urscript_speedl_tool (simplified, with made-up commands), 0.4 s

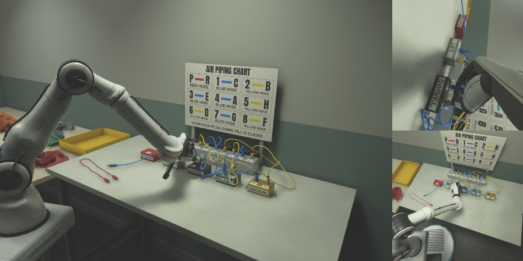R 14 530 1254, 73 49 48, -52 -7 85, 0, tips 24 52 155, 26 79 156, 9 64 88, -14 62 79, -31 60 72. Base. Camera 596, 0 30 95, 100 -1 0

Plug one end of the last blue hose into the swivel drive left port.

speedl(in_tool([0.009, 0.001, 0.005, 0.00, 0.00, 0.00]), a=5)
rq_move(254)
set_thumb([0.000, 0.000, 0.000])
set_index([0.000, 0.000, 0.000])
set_middle([0.000, 0.000, 0.000])
set_ring([0.000, 0.000, 0.000])
set_little([0.000, 0.000, 0.000])
set_base([0.000, 0.000, 0.000])
